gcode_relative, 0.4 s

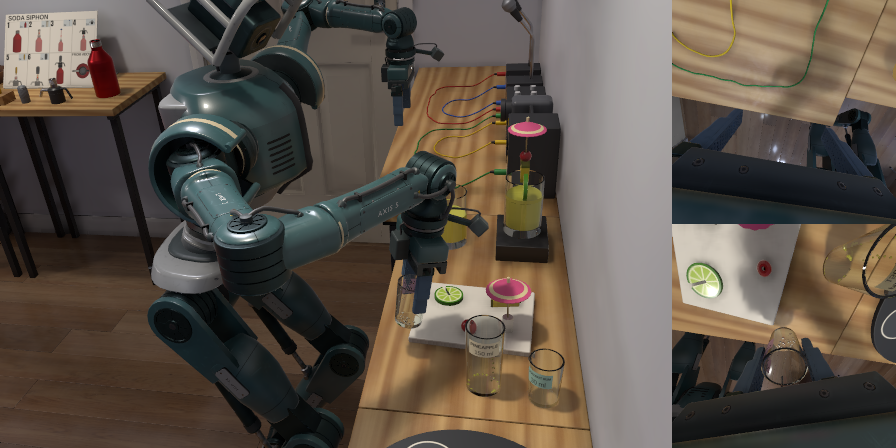R 395 -256 112, -13 -6 -99, 44 -90 -1, 48. L 281 390 182, 0 0 -100, 0 -100 0, 110. Base. Camera 531 -1125 742, -24 84 -49, 97 23 -8

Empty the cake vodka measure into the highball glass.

T1 G91 G1 X8.5 Y-47.6 Z-45.2 A-0.8 B1.2 C1.0 S39.1
